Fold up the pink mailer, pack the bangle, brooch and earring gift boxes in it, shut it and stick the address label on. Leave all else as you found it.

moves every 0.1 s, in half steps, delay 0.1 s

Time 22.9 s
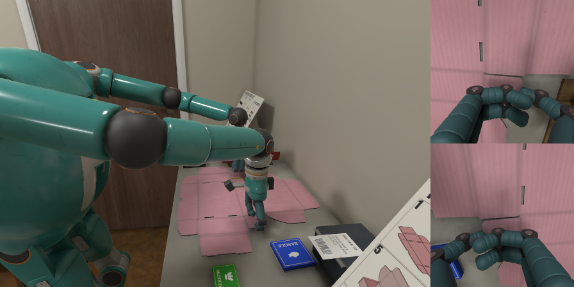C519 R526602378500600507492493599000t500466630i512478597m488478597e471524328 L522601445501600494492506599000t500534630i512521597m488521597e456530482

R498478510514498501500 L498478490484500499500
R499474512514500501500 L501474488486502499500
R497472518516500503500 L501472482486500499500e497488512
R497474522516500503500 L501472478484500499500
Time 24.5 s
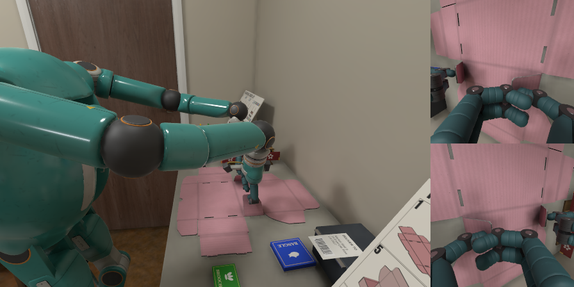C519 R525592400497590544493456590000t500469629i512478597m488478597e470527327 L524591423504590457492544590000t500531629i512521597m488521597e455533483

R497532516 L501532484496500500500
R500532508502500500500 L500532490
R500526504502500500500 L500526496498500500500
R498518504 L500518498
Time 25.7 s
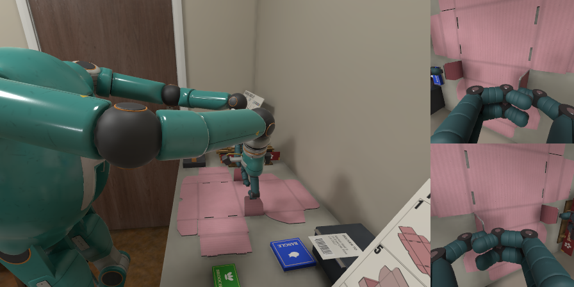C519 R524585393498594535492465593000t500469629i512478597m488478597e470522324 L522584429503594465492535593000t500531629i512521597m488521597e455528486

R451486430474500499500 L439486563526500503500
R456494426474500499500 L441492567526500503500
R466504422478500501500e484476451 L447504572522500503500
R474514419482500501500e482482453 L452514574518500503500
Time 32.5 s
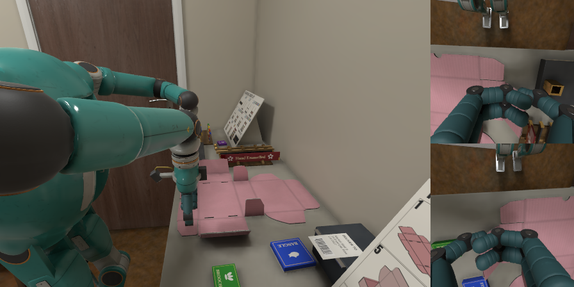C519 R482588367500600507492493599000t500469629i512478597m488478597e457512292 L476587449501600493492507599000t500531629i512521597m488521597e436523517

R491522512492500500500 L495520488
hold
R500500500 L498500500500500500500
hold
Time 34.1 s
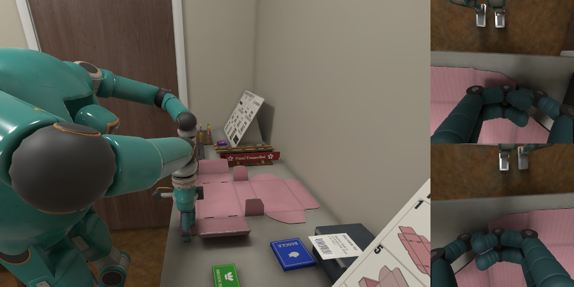C519 R480605372500600502492498600000t500469629i512478597m488478597e461523302 L475604443500600499492501600000t500531628i512521597m488521597e440533509

R499502514 L501502486
R500494510 L500496490
R500488506504500500500 L500490494496500500500
R500484504506500500500 L500486496492500500500e496486510
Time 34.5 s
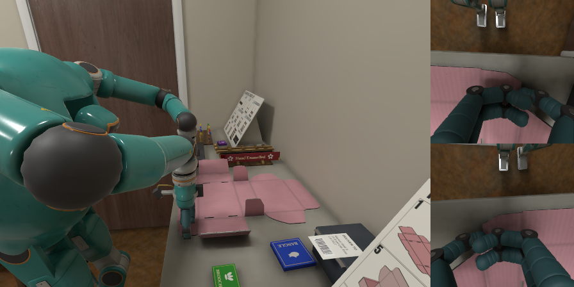C519 R480604374500600502492498600000t500466630i512478597m488478597e462524303 L475603441500600499492501600000t500534630i512521597m488521597e441534508

R500482504510500500500 L500484498490500500500
R500482504514498501500 L500482496486500499500
R498482504516498503500 L498482494484500499500
R500476508514500503500 L500478492486500499500
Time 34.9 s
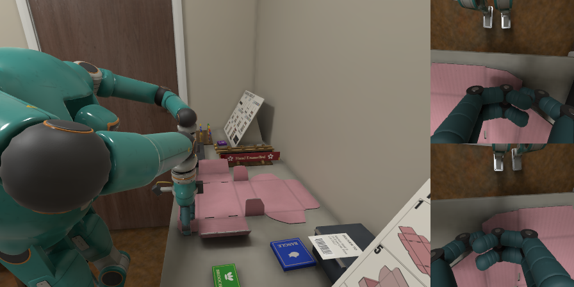C519 R480601374500600510492490599000t500466630i512478597m488478597e461522300 L475600441501600490492510599000t500534630i512521597m488521597e439532510

R499474512514500501500 L500474490486500499500
R497472516514500501500 L503472484486500499500
R497472520516500501500 L501472480486500499500
R497476526514500503500 L501474474486500497500
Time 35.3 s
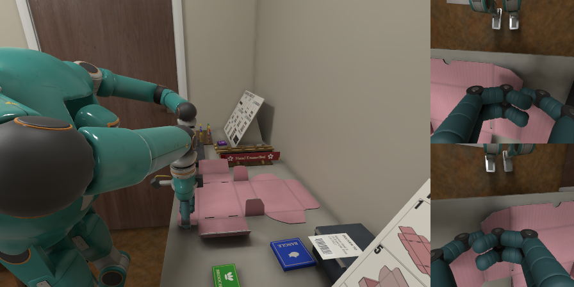C519 R480595376499598519492481598000t500464630i512478597m488478597e459520296 L475594439502598481491519598000t500536631i512521597m488521597e437530514

R497480530514498503500e504494502 L501478470486502499500
R496484536514498501500 L502484464484502499500
R496488542516500501500 L504490458484500499500
R496496546516500503500 L504498454484500499500
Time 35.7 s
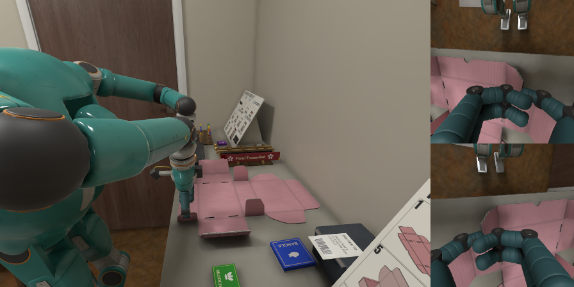C519 R479589382499596527492473596000t500466628i512478597m488478597e459518295 L476588434503596472492528596000t500534628i512521597m488521597e437529514

R496506542516500503500 L504506456484500499500
R496512538516500503500 L504512460484500499500
R496516536514500503500 L504516464484500499500
R496520534514500501500 L502522468486500499500
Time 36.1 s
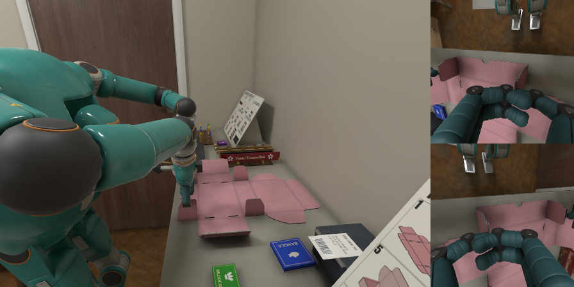C519 R479589391497593537493463592000t500475625i512478597m488478597e460521298 L476588424504593463492537592000t500526626i512521597m488521597e438532512

R498520532514500501500 L504520468488500499500
R499520528510500500500 L503520470490500498500
R497528524506500500500 L501528476
R497530516504500500500 L499530484496500500500
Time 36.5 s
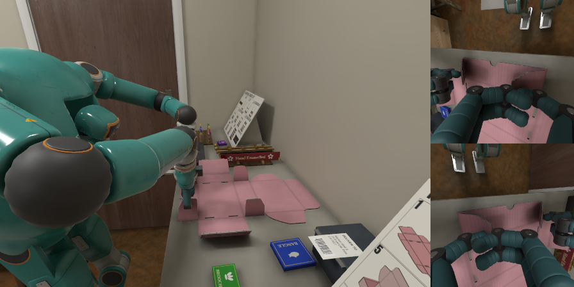C519 R478593397496590544493455589000t500469629i512478597m488478597e460527300 L477593418504589456493545589000t500531629i512521597m488521597e438538509

R500530508 L500530492
R500526504502500500500 L500526496498500500500
R498518504 L500516498498500500500
R500492500 L500490500500500500500
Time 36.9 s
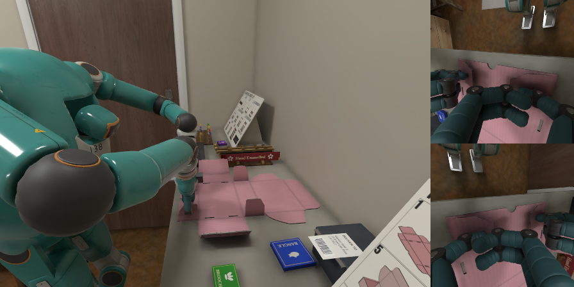C519 R478599399496589546493454588000t500469629i512478597m488478597e460531302 L477598416504589454493546588000t500530629i512521597m488521597e437542507

R500466494498500500500 L500468504502500500500
R503452480494500498500 L499452520506500500500
R502450466490500500500 L496450536510500502500
R502454462488500499500 L496454540512500503500
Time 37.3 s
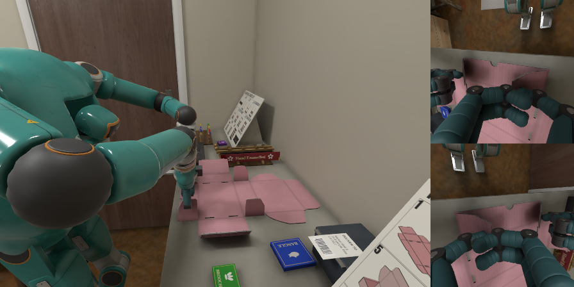C519 R478592396497590543492457590000t500469629i512478597m488478597e460527301 L477591419504590457493543590000t500531629i512521597m488521597e438538509

R506456460486500499500e501452486 L500454534512500501500
R517456447484500499500 L517446525510500500500
R529458431486500499500 L535442514
R540464426 L547470488494500502500
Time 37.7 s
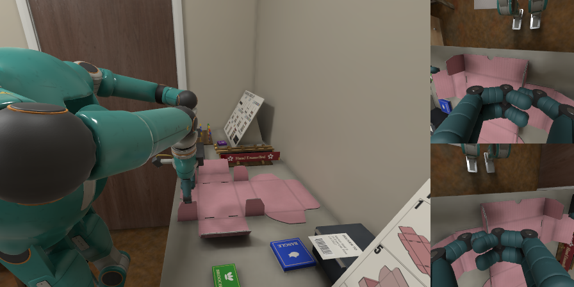C519 R481582385498594534492466594000t500469629i512478597m488478597e459517296 L479579426504593464492536593000t500531629i512521597m488521597e439529512

R549468428500498496500 L552504462482500499500
R561478441512498493500 L547530448478500499500
R566486453526498491500 L543540446478500497500
R568494461532498492500 L541544446476500497500
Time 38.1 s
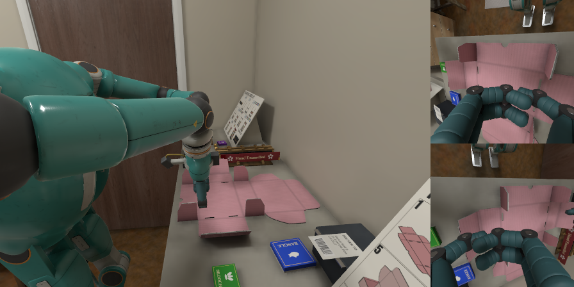C519 R493576371501592538490462592000t500469629i512478597m488478597e453512288 L489581417504588453493548588000t500531629i512521597m488521597e443532506

R564498469531498489500 L539542448476500497500
R549500478524498491500 L530534457482500497500
R533500486518500493500 L519522471488500497500
R516500493510500496500 L509512484
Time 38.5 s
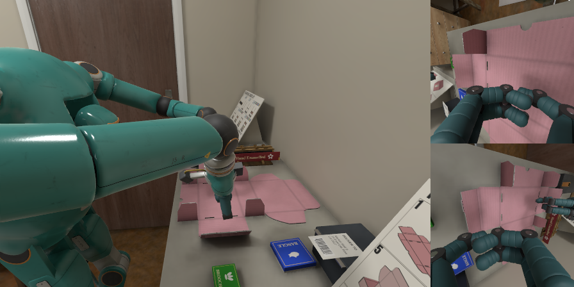C519 R505575366506582556486445582000t500469629i512478597m488478597e448516282 L497589407505580440494560580000t500531629i512521597m488521597e444541498

L502504496498498500500e500498500
R502500500
hold
Rt500499502i500500501m500500501 L500502500
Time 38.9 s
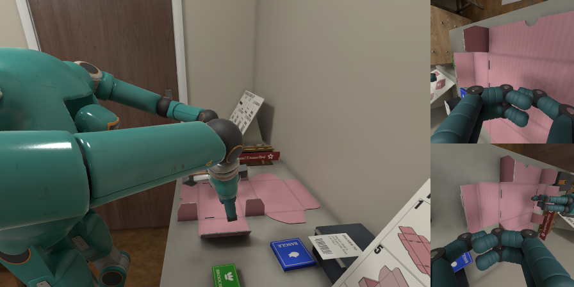C519 R507575365507581558485443581000t500469629i512478597m488478597e447518282 L498589406505579439493562579000t500531629i512521597m488521597e444542497

Rt500495507i500505515m500505515
Rt500484514i500526541m500526541
Rt500470516i500570551m500570551
Rt500465510i500586536m500586536
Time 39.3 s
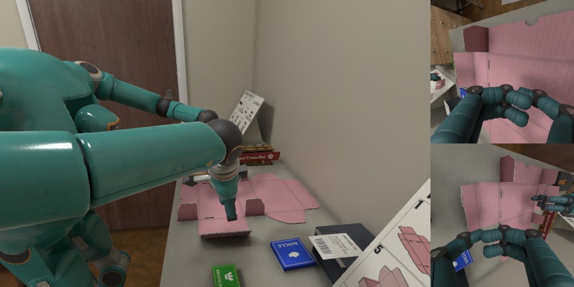C519 R507575365507581558485443581011t500459639i512488623m488488623e447518282 L498589406505579439493561579000t500531629i512521597m488521597e444542497

Rt500475504i500568514m500568514
Rt500484499i500539497m500539497
Ri500519495m500519495
Rt500496499
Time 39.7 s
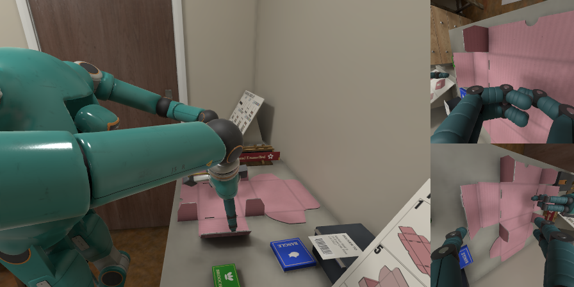C519 R507575365507581558485443581121t500427646i512566649m488566649e447518282 L498589406505579439493561579000t500531629i512521597m488521597e444542497

R500504500t500504499i500500498m500500498 L500502500
R502522496t500512500i500489500m500489500e502504502 L504518496
R504544494t500512500i500488500m500488500e502514504 L506536494
R504556494t500508500i500496500m500496500 L502540494
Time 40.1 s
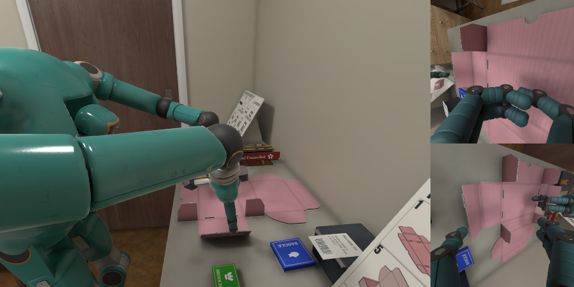C519 R507578364507581558485443581115t500433646i512565647m488565647e447518282 L498592405505579439493561579000t500531629i512521597m488521597e444543496

R502560496t500507501i500496501m500496501 L500536498
R500550502t500497500i500498500m500498500 L500528500
R500536510t500499499i500496499m500496499 L500524500
R499522524t500501499i500498499m500498499 L500524500
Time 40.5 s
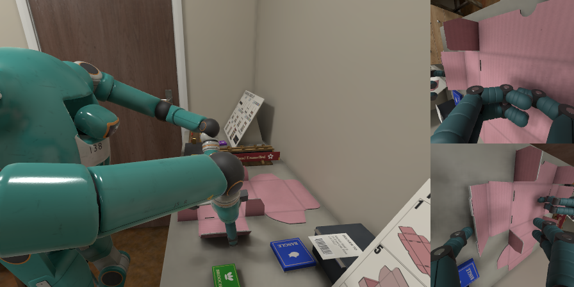C519 R507589364507581558485443581104t500438646i512560647m488560647e447524283 L499597405506579439493561579000t500529628i512521597m488521597e444546494

R500512534t500506500i500497500m500497500
R500506538t500520501i500487501m500487501
R500502536t500503500i500497500m500497500
R501500530t500497499i500503499m500503499
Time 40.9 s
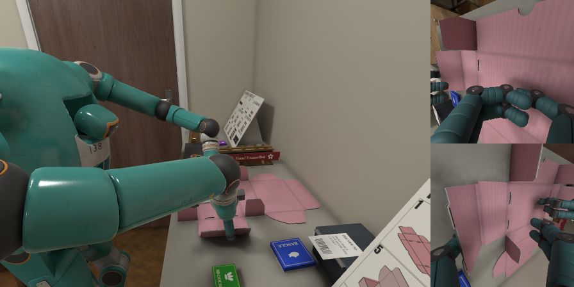C519 R506592371507581558485443581089t500447646i512552647m488552647e450527287 L499598405506580441493559580000t500527627i512521597m488521597e444545494

R501498526t500492499i500507499m500507499
R503492520
R503484514
R503478512506498500500t500505501e504488500
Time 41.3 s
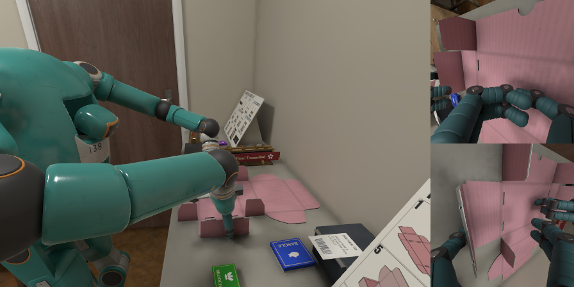C519 R506591375507581558486444581105t500435644i512557646m488557646e452527289 L499598405506581441493559580000t500527627i512521597m488521597e444545494

R503472514510498500500t500507501
R501468516512498501500t500509502
R499468518516496501500t500510502
R499470522520496501500t500512502
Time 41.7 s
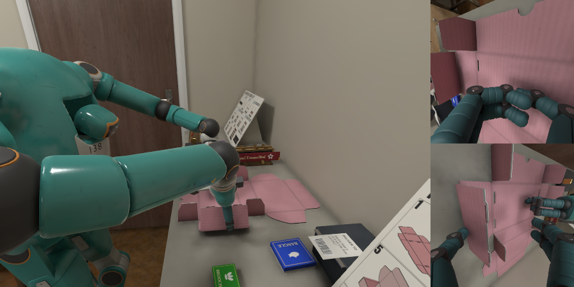C519 R506585377506578562485439578107t500434644i512557646m488557646e452525289 L499598405506581441493559580000t500527627i512521597m488521597e444545494

R499472524520496501500t500513502
R499476528520496501500t500515503
R498482532520496501500t500515503
R498490534520496503500t500515503
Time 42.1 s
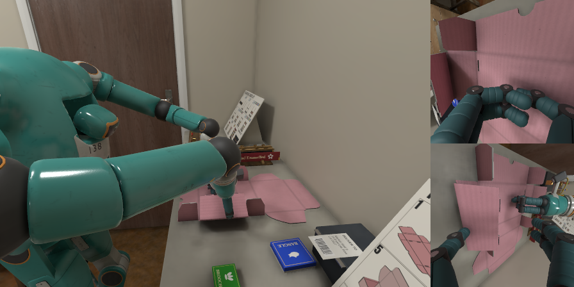C519 R506579380505571570484431571104t500436644i512557646m488557646e451526287 L499598405506581441493559580000t500527627i512521597m488521597e444545494

R496498536522496503500t500514502
R496506532520496503500t500508502
R497508524516496503500t500499501
Rt500492501
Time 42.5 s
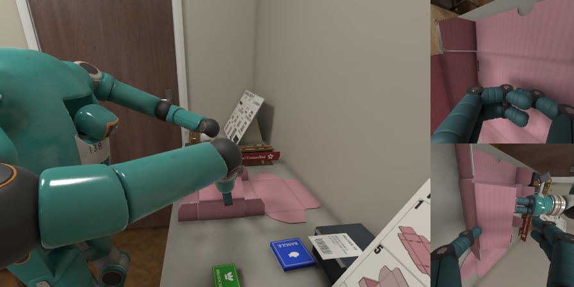C519 R505577386503564577484424563086t500454647i512557646m488557646e451529289 L499598405506580441493559580000t500526626i512521597m488521597e444545494

Rt500492500
Rt500492499
Rt500492499
Rt500494499
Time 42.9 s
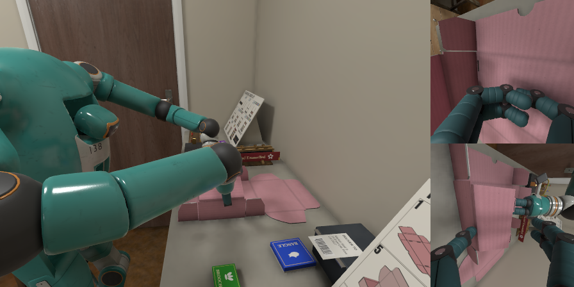C519 R505577387503561579484422561095t500445647i512557646m488557646e450532289 L499598405506581441493559580000t500527627i512521597m488521597e444545494

Rt500495499
hold
R504504500
hold
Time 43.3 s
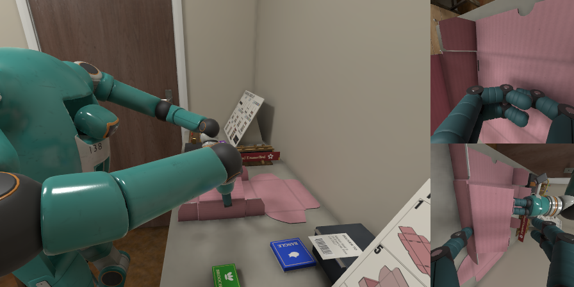C519 R505577387503561579484422561101t500439645i512557646m488557646e450532289 L499598405506580441493559580000t500527627i512521597m488521597e444545494

Rt500501500
hold
Rt500502500
R503502488504500500500i500491500m500491500
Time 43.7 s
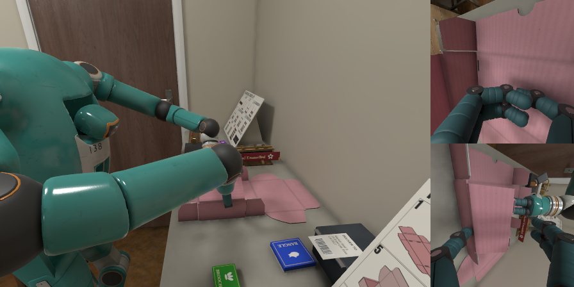C519 R505577387503561579484422561102t500439645i512557646m488557646e450532289 L499598405506580441493559580000t500527627i512521597m488521597e444545494

R506504466506498500500i500487500m500487500
R509498442500500500500m500487500
R510484426484502499500i500488500m500488500e486456467
R507464436472504499500i500488500m500488500 L498510498
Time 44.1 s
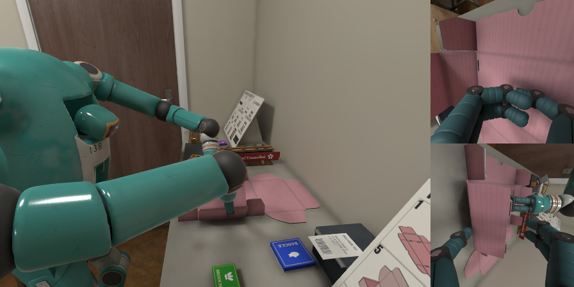C519 R506576378503561579484422561089t500440645i512546646m488546646e447532286 L499598405506580441493559580000t500527627i512521597m488521597e444545494

R506446464466506498500t500502500i500493500m500493500 L498494498
R504440494464502496500t500513501i500495500m500494500 L498472498
R501434516464496492500t500508500i500497500 L500448500
R499446528470486491500t500514500i500495500m500496500 L496438506500500500500
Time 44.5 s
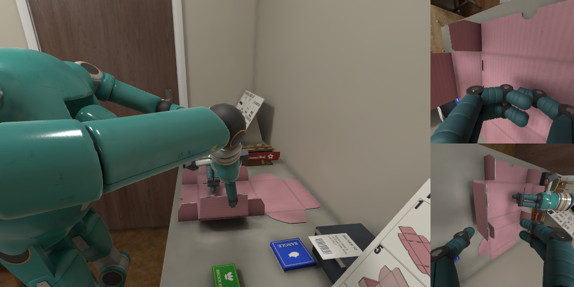C519 R507565371506579561483440578074t500446646i512537646m488537646e449517283 L499593405506579440493561579000t500531629i512521597m488521597e444545494

R496472532479476489500t500514500i500496500 L489444514508500502500
R497492530487470487500t500513500 L483458519516502505500
R497500528491468488500t500511500 L477476525520502507500
R497504528493466488500t500510498i500490498m500490498e521496527 L475490529522502507500
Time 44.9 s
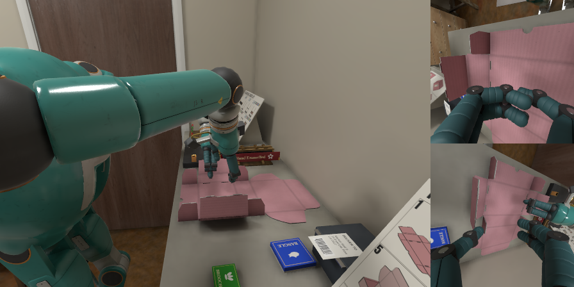C519 R507559378504586550463455581056t500461646i512533646m488534646e456510290 L496582408504584446493554584000t500531629i512521597m488521597e446537498

R495506528493464486500t500503500i500499500m500499500 L474496531524502507500
R495508526495466486500t500507499i500496500m500495500 L472498531526502507500e510466502
R497510526495466488500t500499501i500505501m500504501 L473498529524502505500
R497508526495466488500 L475498529524502505500
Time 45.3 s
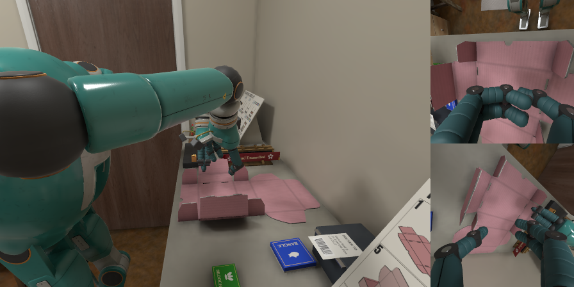C519 R505560383501589547439464570044t500468645i512529646m488529646e460510296 L490581415499592462492538592000t500531629i512521597m488521597e448531499

R495508528495466488500 L475500529524502507500
R497508526495466488500m500502500 L475496529524502507500
R497508526495466488500 L473498529526502507500
R495508526495466488500 L473498529526502507500
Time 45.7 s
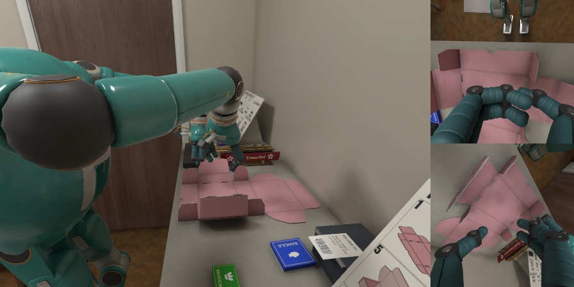C519 R505561389498590543420473553049t500466646i512533647m488532646e463511302 L484581422495598479491521597000t500531629i512521597m488521597e449525499

R495508526495466486500 L475498529524502507500
R497508526495466486500 L475498529524502507500
R497508528495466488500 L473498529524502507500
R497510528495466488500 L471500529524502507500
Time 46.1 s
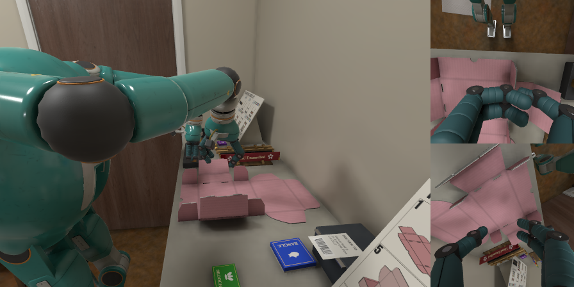C519 R504563395497592538406484531049t500466646i512533647m488533646e466512308 L478580429490599497492502600000t500531629i512521597m488521597e451522498

R495510528495466488500e513496529 L469504529524502507500
R495514530495466488500e513496531 L465514522520502507500
R496520532495466486500 L457530514516502507500
R498536538497470488500 L454542508510502504500
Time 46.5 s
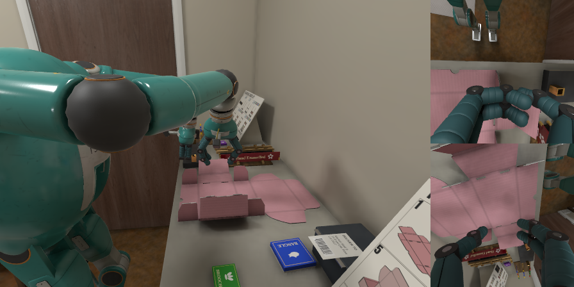C519 R503566401496594533400494506049t500466646i512533647m488533646e469512315 L471582435485598513494486599000t500531629i512521597m488521597e452520497

R500562546496478492500 L456548502504500504500
R502584548498488496500 L460554498
R504592546 L468560496500500504500
R504596534 L478554497
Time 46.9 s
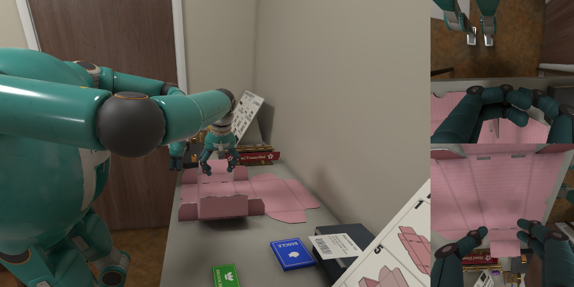C519 R503580411497595531400499491049t500466646i512533647m488533646e471518325 L461593435482597516494483598000t500531629i512521597m488521597e451526497

R501600520 L490542500
R500590508e491542520 L500526500
R500566502
R502540500
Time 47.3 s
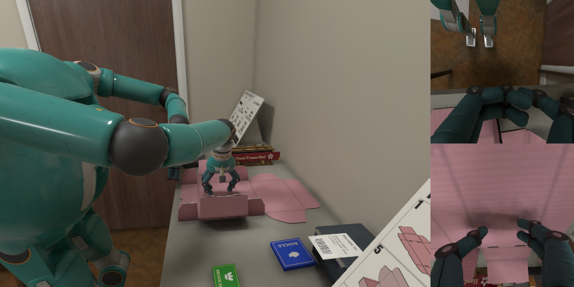C519 R503599415497595531400499491049t500466646i512533646m488533646e470529332 L459601435481597516495483598000t500531629i512521597m488521597e449532496

R498530498
hold
Ri500500504
hold
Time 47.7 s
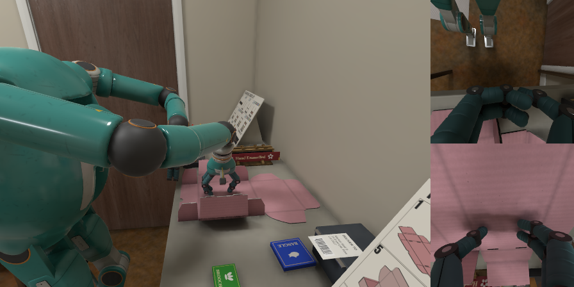C519 R503600415496595532400499491050t500466645i512533644m488533646e469530333 L459601435481597516495483598000t500531629i512521597m488521597e449532496

hold
Ri500501505
Ri500501505 L506496502
L508496500
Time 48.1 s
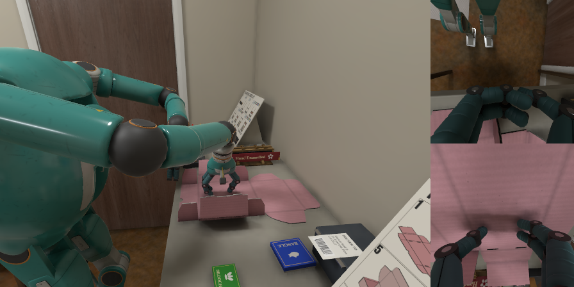C519 R503600415495595531400498491050t500466646i512532644m488533646e469530333 L459601435481597516495483598000t500531629i512521597m488521597e449532496

Ri500502505 L506498500
Ri500502505
hold
Ri500503505
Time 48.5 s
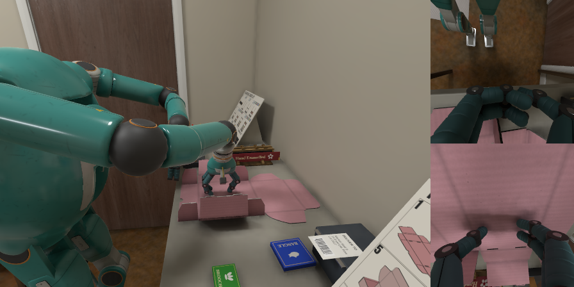C519 R503599415495595531400497491049t500466646i512532646m488533646e470530334 L460601435482597516495483598000t500531629i512521597m488521597e449532496

L516500503
L528500503
Ri500504504 L528494501
L520486501500500498500
